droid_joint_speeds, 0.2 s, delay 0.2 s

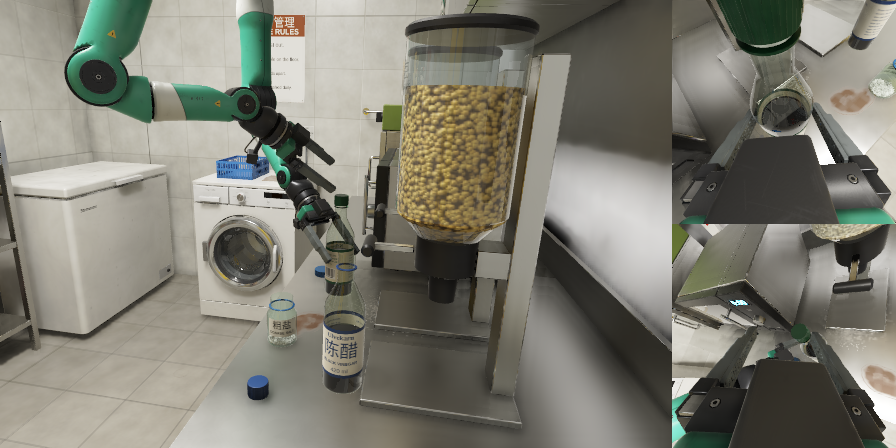R joints -41 -31 121 0 -35 42, 232 -1 285, 62 53 -58, 19 -82 -54, 80. L joints -37 -9 57 3 2 -3, 263 3 99, 62 -46 -63, -60 -80 0, 80. Torso joints 593. Base. Camera 405 -916 431, -16 95 -27, 98 17 3

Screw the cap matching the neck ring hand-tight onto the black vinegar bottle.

[0.00, 0.00, 0.00, 0.00, 0.00, 0.00, 0.00, -0.18, -0.64, 0.94, 0.18, -0.23, -0.21, 0.00, 0.000, 0.000, 0.000, 0.00]
